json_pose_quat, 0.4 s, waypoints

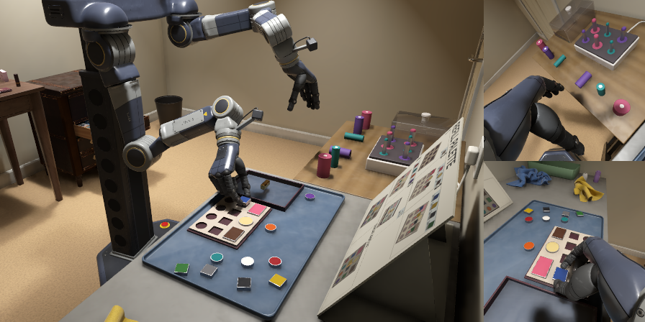R 513 -318 34, 49 -9 -87, -16 -99 2, 12, tips 15 28 124, 16 65 125, 6 44 70, -10 41 62, -21 40 56. L 584 5 182, 7 -22 -97, -47 -87 16, 96, tips 15 12 123, 21 -106 124, 4 -106 125, -13 -107 122, -28 -104 102. Base. Camera 795 -1065 529, -32 84 -44, 93 36 1
{"right": {"position": [0.513, -0.318, 0.034], "rotation": [0.029, 0.963, -0.078, 0.255], "gripper": 0.012, "thumb": [0.015, 0.028, 0.124], "index": [0.016, 0.065, 0.125], "middle": [0.006, 0.044, 0.070], "ring": [-0.010, 0.041, 0.062], "little": [-0.021, 0.040, 0.056]}, "left": {"position": [0.584, 0.005, 0.182], "rotation": [0.098, 0.965, -0.237, 0.059], "gripper": 0.096, "thumb": [0.015, 0.012, 0.123], "index": [0.021, -0.106, 0.124], "middle": [0.004, -0.106, 0.125], "ring": [-0.013, -0.107, 0.122], "little": [-0.028, -0.104, 0.102]}, "base": [0.000, 0.000, 0.000]}

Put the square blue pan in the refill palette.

{"right": {"position": [0.511, -0.319, 0.030], "rotation": [0.029, 0.963, -0.082, 0.255], "gripper": 0.000, "thumb": [0.016, 0.032, 0.124], "index": [0.016, 0.062, 0.124], "middle": [0.006, 0.043, 0.070]}, "left": {"position": [0.583, 0.005, 0.183], "rotation": [0.098, 0.965, -0.237, 0.060]}}
